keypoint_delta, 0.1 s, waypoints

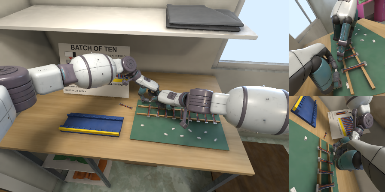R 115 560 478, 10 90 42, -80 -17 57, 0, tips 45 96 117, 41 136 150, 7 49 80. L 37 604 545, 6 99 -15, -100 6 -1, 4, tips 24 -40 133, 27 -72 135, 9 -56 79. Base. Head 0 46. Camera 631, 0 72 70, 100 0 0

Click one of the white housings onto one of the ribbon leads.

R490540494500500500500500500t500500500m500500500 L500513518500490460492490460t501494497i501507497m500500500 B500500500 E501500
